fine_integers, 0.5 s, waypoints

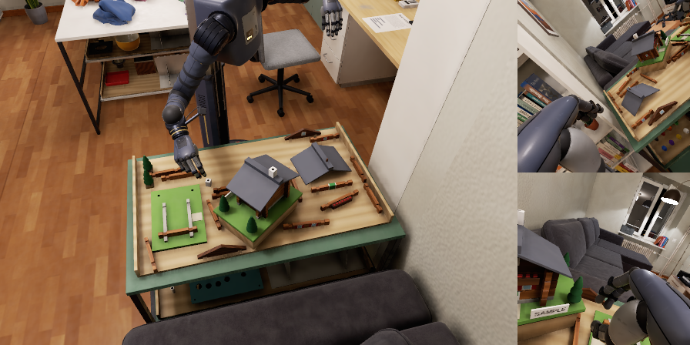R 215 -606 197, 48 -11 -87, 49 -79 36, 24, tips 15 28 124, 24 67 126, 6 66 125, -10 40 66, -22 39 60. L 389 191 379, 13 -22 -97, -48 84 -26, 96, tips 15 12 123, 21 -106 124, 4 -106 125, -13 -107 122, -28 -104 102. Base. Camera 761 -1304 1144, -28 61 -74, 91 42 -1
21492,-60620,19730,26817,8530,6307,2381,1481,2776,12383,2408,6674,12569,605,6640,12514,-962,4043,6568,-2165,3908,5967,38873,19052,37895,-7769,29477,-3874,9600,1505,1201,12308,2108,-10567,12423,400,-10620,12530,-1253,-10691,12154,-2812,-10437,10222,0,0,0

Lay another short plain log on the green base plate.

22107,-63217,17097,23775,15920,3862,2407,1493,2753,12387,2413,6727,12564,602,6570,12498,-962,4046,6582,-2149,3908,5971,38880,19038,37921,-7769,29476,-3870,9600,1505,1197,12309,2111,-10564,12424,400,-10618,12530,-1256,-10692,12153,-2815,-10435,10223,-1,-2,-3
